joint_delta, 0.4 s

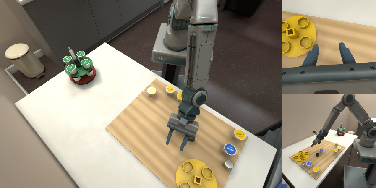R joints -8 40 5 110 65 -18 -49, 669 80 98, 63 -11 -77, -16 -99 0, 49. Torso joints 484. Base. Camera 862 5 743, -52 -16 -84, -26 97 -3

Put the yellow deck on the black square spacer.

R413585471339745527262500
